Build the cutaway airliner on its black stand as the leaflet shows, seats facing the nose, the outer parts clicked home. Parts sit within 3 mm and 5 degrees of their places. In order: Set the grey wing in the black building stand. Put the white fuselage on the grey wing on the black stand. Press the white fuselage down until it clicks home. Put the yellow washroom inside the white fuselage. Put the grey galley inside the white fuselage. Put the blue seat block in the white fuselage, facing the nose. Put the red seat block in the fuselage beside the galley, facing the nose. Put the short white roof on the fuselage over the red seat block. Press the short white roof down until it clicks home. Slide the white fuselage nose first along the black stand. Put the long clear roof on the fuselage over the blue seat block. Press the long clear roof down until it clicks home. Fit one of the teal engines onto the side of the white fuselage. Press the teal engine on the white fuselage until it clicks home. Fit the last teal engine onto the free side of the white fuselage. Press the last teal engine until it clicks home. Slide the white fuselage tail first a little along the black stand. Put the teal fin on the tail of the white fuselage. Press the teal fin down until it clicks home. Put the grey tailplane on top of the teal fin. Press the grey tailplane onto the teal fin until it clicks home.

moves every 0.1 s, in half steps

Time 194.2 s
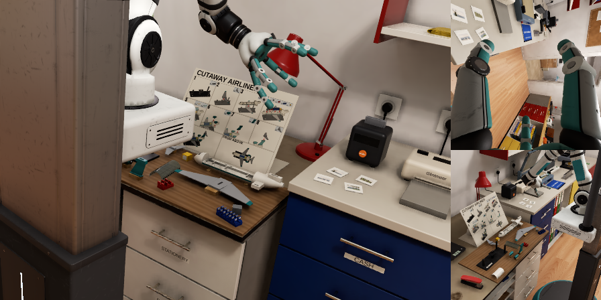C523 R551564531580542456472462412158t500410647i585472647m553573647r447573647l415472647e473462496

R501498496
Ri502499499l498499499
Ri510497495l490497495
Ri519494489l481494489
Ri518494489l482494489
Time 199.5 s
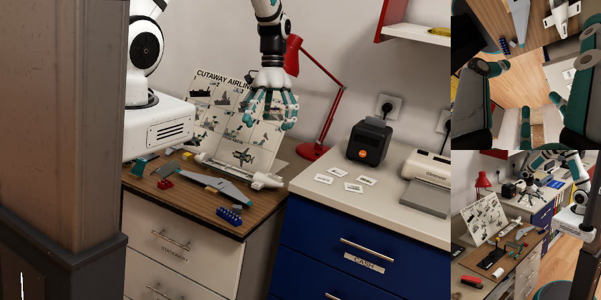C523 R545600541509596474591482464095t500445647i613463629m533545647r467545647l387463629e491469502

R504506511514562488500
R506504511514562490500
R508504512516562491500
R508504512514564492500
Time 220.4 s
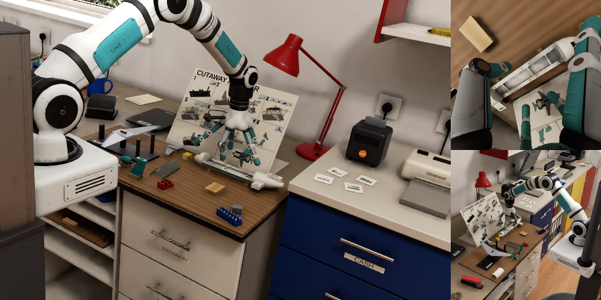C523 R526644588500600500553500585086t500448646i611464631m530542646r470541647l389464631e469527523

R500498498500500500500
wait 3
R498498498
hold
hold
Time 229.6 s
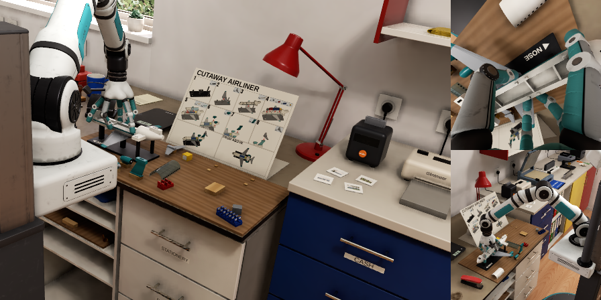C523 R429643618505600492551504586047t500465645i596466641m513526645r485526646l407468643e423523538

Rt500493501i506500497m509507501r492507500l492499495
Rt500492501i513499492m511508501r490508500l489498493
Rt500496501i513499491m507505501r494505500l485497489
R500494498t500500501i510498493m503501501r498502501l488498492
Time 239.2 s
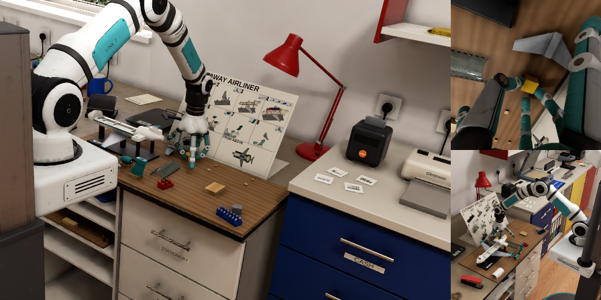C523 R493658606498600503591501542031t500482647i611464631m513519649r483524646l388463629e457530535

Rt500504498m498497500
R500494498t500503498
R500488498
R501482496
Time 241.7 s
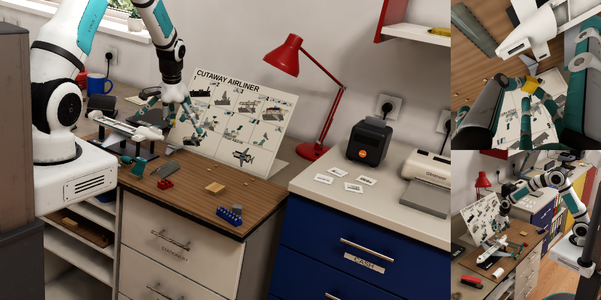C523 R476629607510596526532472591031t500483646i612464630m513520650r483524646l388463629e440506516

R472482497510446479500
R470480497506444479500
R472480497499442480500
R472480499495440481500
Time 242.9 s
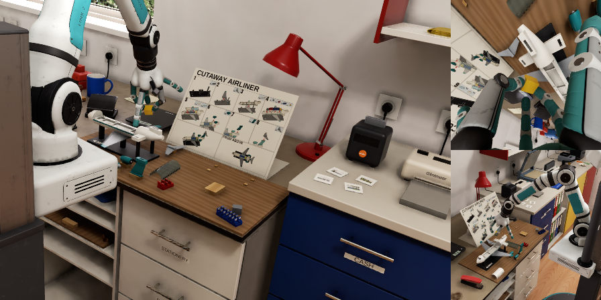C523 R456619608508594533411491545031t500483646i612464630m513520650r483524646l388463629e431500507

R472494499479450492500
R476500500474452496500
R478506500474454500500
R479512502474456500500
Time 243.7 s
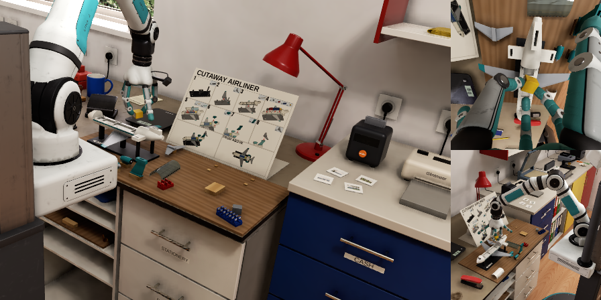C523 R447625608497600498403497476031t500483646i612464630m513520650r483524646l388463629e432509523

R498534500487458506500
R498532498493464505500
R499528496498476502500
R500522498500488500500
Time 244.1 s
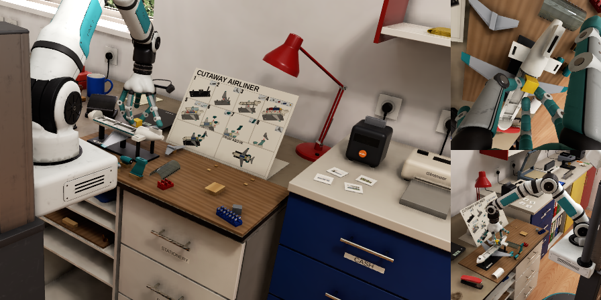C523 R446632608495599490413491452031t500483646i612464630m513520650r483524646l388463629e433515530

R500512498
hold
hold
hold
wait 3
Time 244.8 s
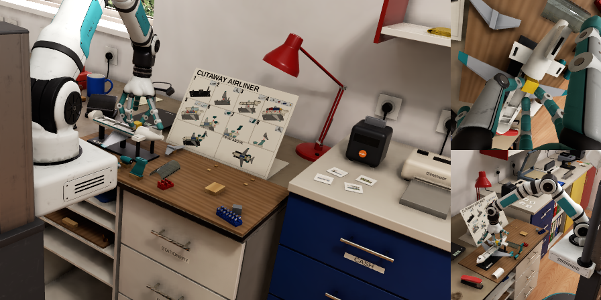C523 R446634608496599490413491451031t500483646i612464630m513520650r483524646l388463629e433516530

R498500498496498499500
R494502497492496497500
R496508497
R498512498
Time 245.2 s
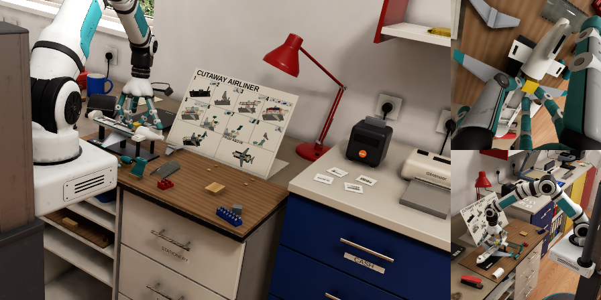C523 R445636608497599486414491449031t500483646i612464630m513520650r483524646l388463629e433517532

R500512498
R500510498
R500506498
R501504496
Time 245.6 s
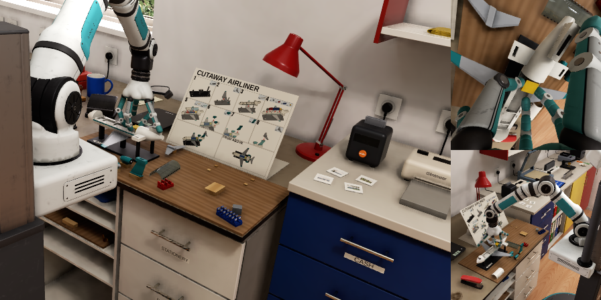C523 R445638608497599487414491450031t500483646i612464630m513520650r483524646l388463629e433518533

R501502496
hold
Rt500497501
Rt500495502
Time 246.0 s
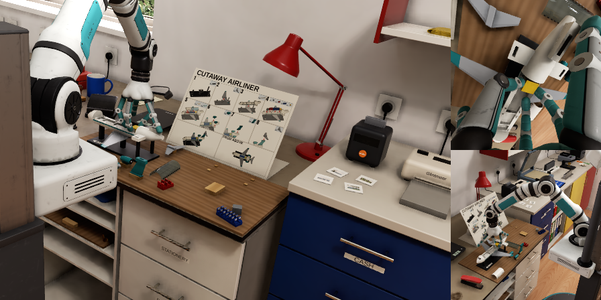C523 R445638608497599487414491449031t500483646i612464630m513520650r483524646l388463629e433518533

Rt500496502m499497499
Rt500499501i501500500m500499500
R502500498t500501500m500501500
Rt500500499m501501500r499501500
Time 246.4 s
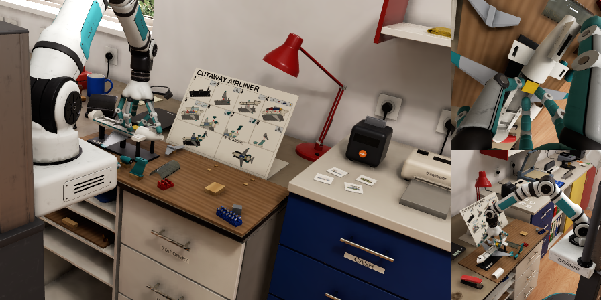C523 R445638608497599487414491449032t500484646i612464630m514521651r483524646l388463629e433518533

Rt500499500i500500501
Rt500497500i498500502m501500499r499502500
Rt500495501i498500502m502502499r498503500
Rt500493501i499500500m503503499
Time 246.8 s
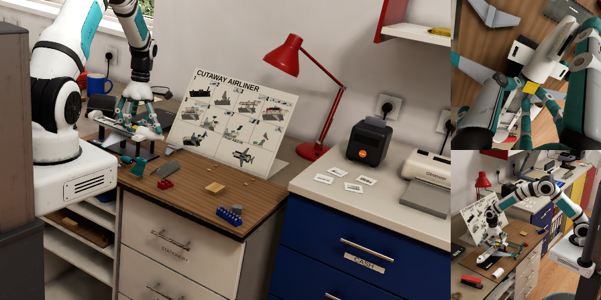C523 R445638608497599487414491450035t500483645i611464631m515522650r481526646l388463629e433519533

Rt500493501m502503500
Rt500492502i501499499r500499500
Rr501498500
R502492498t500493503r502498500
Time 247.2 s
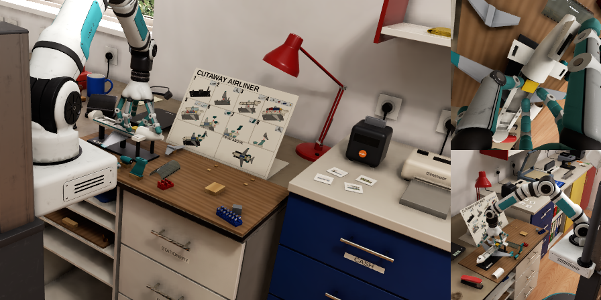C523 R445638608497599486414491450039t500480644i610464631m517525650r481526646l388463629e433519533

R502484498t500493503i503499497r502498500
R502474498t500497502i501500499m500499500r502498500
R503466496t500499500i501500499m500499498
R510456488500510498500r501498501
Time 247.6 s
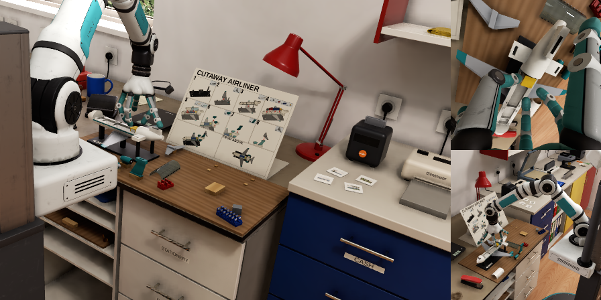C523 R446633608497599487414491450040t500474647i610464632m516524649r483524646l388463629e433517531

R520452477503524496500m499498497r501498500
R535462461507540493500i503499497
R547476449514552492500m499498499r502498500
R550488448517556493500m500499500
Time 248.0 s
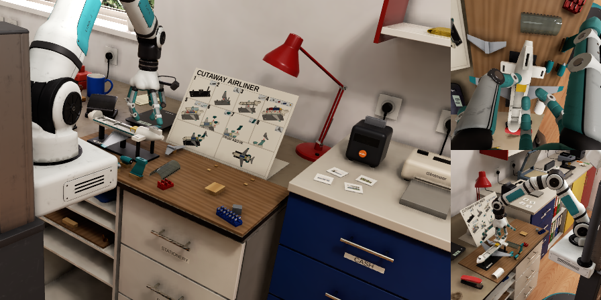C523 R454626600499600495402498480037t500474647i611464631m515522647r484522646l388463629e434508522

R545494451519554493500
R540500454521552494500
R540502458523552494500r500499500
R537502460525552496500
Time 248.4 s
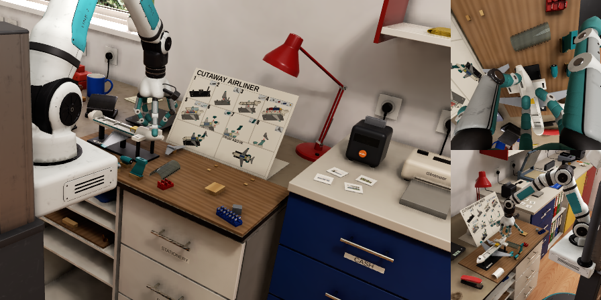C523 R463626591504599511402502521037t500474647i611464631m515522647r485521647l388463629e435501510

R535504459525552498500
R535506459524554500500
R537506460522556502500
R540506458520558503500
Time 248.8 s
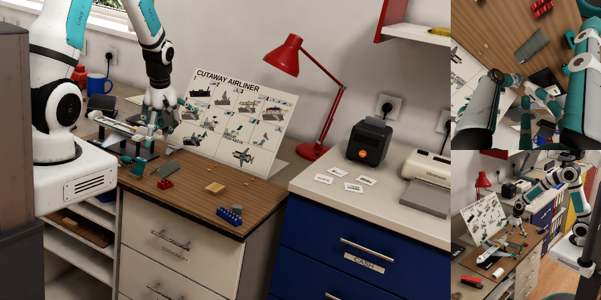C523 R472628583511596525419494559036t500474647i611464631m515522647r485521647l388463629e435497500

R540506458519560507500
R540508458514564511500
R542508457510564514500
R542510457507564516500
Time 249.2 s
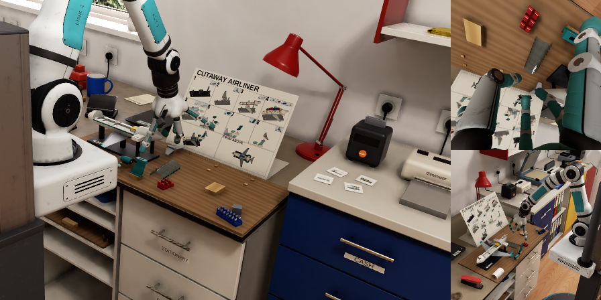C523 R481630574516594529456481588036t500474647i611464631m515522647r485521647l388463629e436496496

R542510459507566516500
R540510458509566516500
R540510458510566514500
R542508459510566514500
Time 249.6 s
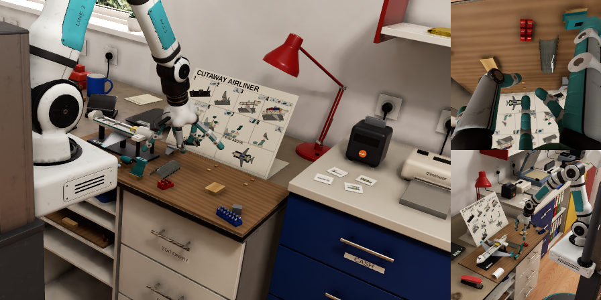C523 R490632565519595527507472596036t500474647i611464631m515522647r485521647l388463629e439496495

R542510459510566514500
R542510459510566514500
R542510459508564514500
R542510459505564515500
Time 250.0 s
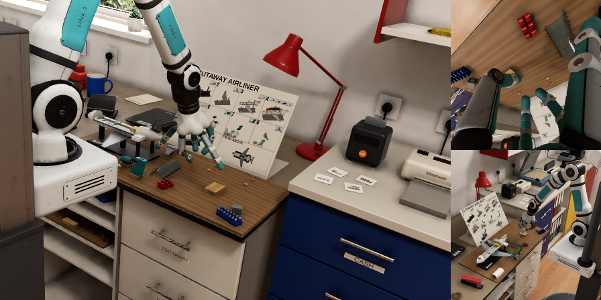C523 R499635557521595523554469578036t500474647i611464631m515522647r485521647l388463629e443497494

R542510459501564516500
R541510460497562518500
R541510462495560519500
R541512460495558519500
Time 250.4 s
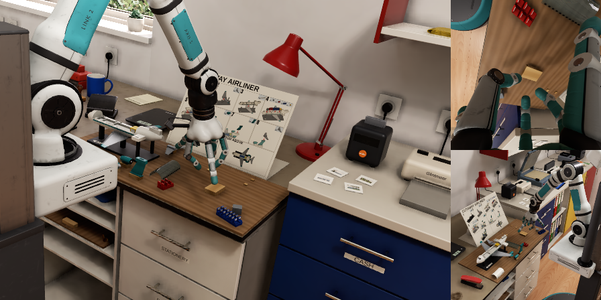C523 R508638548515598513587481545036t500474647i611464631m515522647r485521647l388463629e449499495

R541512460493558519500
R542512459493558517500
R546512457493558515500
R551514452493562515500
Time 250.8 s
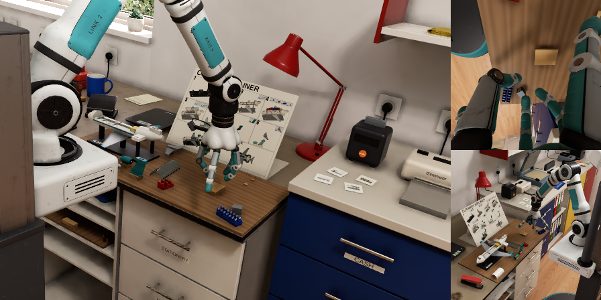C523 R517641539505600503600495503036t500474647i611464631m515522647r485521647l388463629e457503496

R554516448494562513500
R552518448497556508500
R547516451499546504500
R537516462500528500500
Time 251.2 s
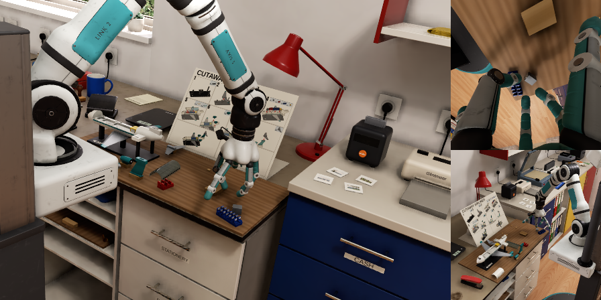C523 R528645528499600500593501464036t500474647i611464631m515522647r485521647l388463629e467507495

R527514472498512500500
R513508486
R503500494
hold
R498498500
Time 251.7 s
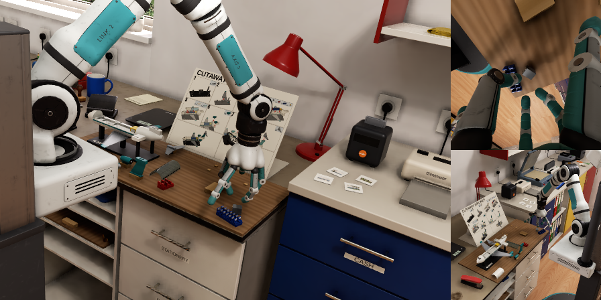C523 R531646525499600500592500462036t500474647i611464631m515522647r485521647l388463629e470509494

hold
hold
R498500500
hold
hold
R498498500
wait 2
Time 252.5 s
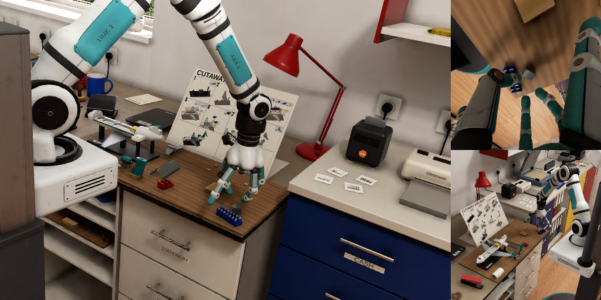C523 R531647526499600500592500462036t500474647i611464631m515522647r485521647l388463629e470509494

hold
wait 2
R502512498502498498500
R504526499502496498500
R502536498
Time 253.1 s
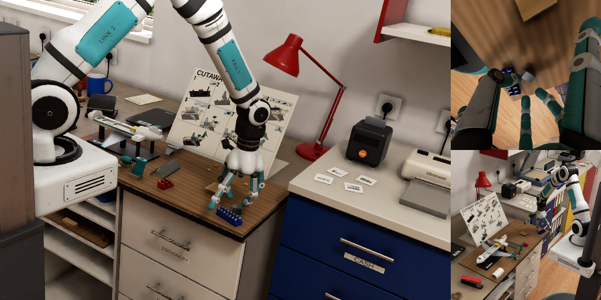C523 R531651526500600500593500464036t500474647i611464631m515522647r485521647l388463629e471510495

R500536498
R500530498
R500520500
R498512500
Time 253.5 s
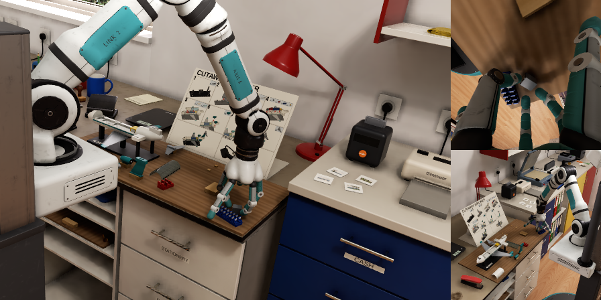C523 R531657526500600500593500464036t500474647i611464631m515522647r485521647l388463629e475514497

R498506500
R498502498
hold
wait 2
Rt500505501m498497500
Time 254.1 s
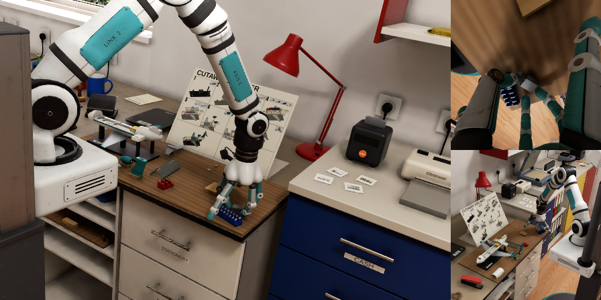C523 R531658526500600500593500464036t500474647i611464631m515522647r485521647l388463629e476514497

hold
Rt500506500
Rt500505499m498497500
Rt500503499m498497500
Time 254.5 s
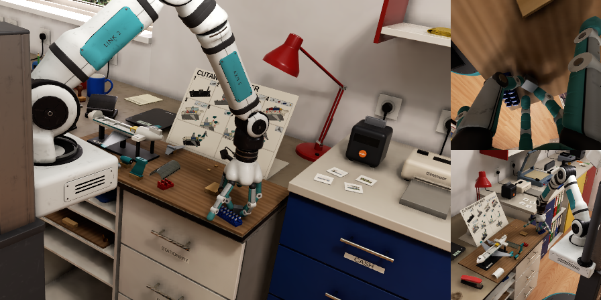C523 R531658526500600500593500464030t500481647i611464631m513519647r485521647l388463629e476514497

hold
Rt500502499m498497500
Rt500503499
Rt500504499
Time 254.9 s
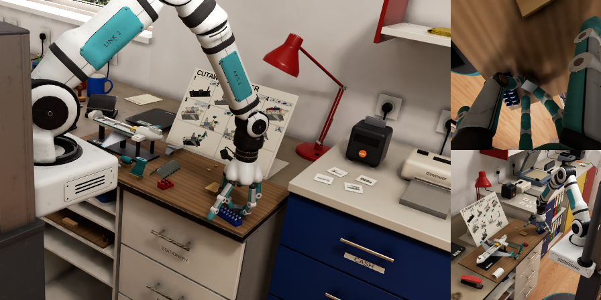C523 R531657526500600500593500464029t500481647i611464631m513518648r485521647l388463629e476514497

Rt500505498m499497500
hold
Rm499496500
hold
